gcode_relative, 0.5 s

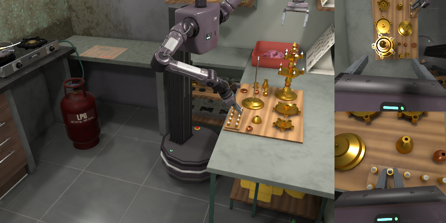R 476 -232 829, 53 31 -79, 50 -87 0, 14. L 570 205 1235, 6 -35 -93, -99 -17 0, 110. Base. Camera 1108 -1688 1763, -54 67 -51, 79 61 -4

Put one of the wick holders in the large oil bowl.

T1 G91 G1 X55.3 Y59.3 Z44.5 A0.0 B0.2 C3.2 S0.0
T2 G91 G1 X0.1 Y0.0 Z-0.1
